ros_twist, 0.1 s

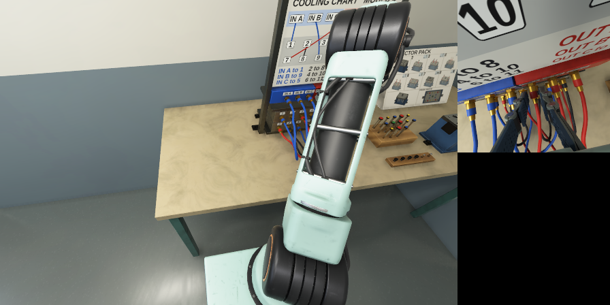R 608 -376 229, 36 -1 -93, -2 -100 0, 25. Base. Head -9 50. Camera -4 123 690, 63 -10 -77, -16 -99 0

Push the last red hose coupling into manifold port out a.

twist: {linear: {x: -0.143, y: -0.031, z: 0.124}, angular: {x: 0.00, y: 0.00, z: 0.00}}
gripper: {position: 0.025}
cmd_vel: {linear: {x: 0.000, y: 0.000}, angular: {z: 0.00}}
head: {pan: 0.00, tilt: 0.00}
